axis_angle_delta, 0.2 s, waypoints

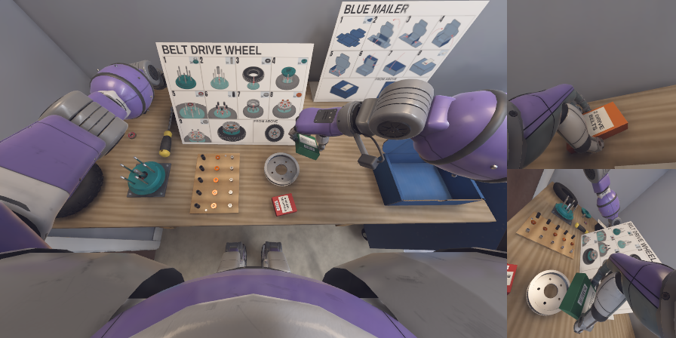R 344 -137 143, 21 -4 -98, 41 91 5, 45, tips 15 -3 125, 16 67 125, 6 45 62, -11 43 56. L 674 287 17, 13 -29 -95, -96 -26 -5, 31, tips 15 -16 124, 16 -80 125, 6 -44 64, -10 -42 57. Base. Head 0 66. Camera 82 0 537, 41 0 -91, 0 -100 0

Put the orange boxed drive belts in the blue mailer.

right position: 0.0 0.0 0.1; gripper: 2.9; thumb: -0.1 1.2 0.1; index: 0.1 -1.3 -0.3; middle: 0.0 -0.1 0.1; ring: 0.0 0.0 0.0
left position: -1.0 2.0 1.0; rotation: -0.94 -0.19 -0.28 5.3; gripper: 1.7; thumb: 0.1 -1.4 -0.2; index: 0.1 1.3 -0.1; middle: 0.0 -0.1 -0.1; ring: 0.0 -0.1 -0.1
base: 0.0 0.0 0.0
